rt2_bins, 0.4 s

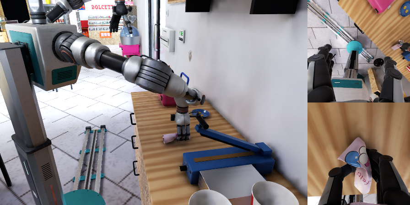R 400 -575 931, 0 0 -100, -64 -77 0, 5, tips 0 -3 141, 23 17 149, 0 19 145, -23 16 148. L 479 -76 1425, 0 0 -100, 0 -100 0, 126, tips 0 76 145, 23 -74 147, 0 -74 147, -23 -74 147. Base. Camera -381 -1055 1536, 69 59 -41, 65 -76 0

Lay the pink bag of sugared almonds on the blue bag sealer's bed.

0 121 134 168 128 128 128 255 128 128 128 128 128 128 128 125 127 128 128 128 128 128 128 128 128 128 0 128 128 128 128 128 128 128 128 128 128 128 128 128 128 128
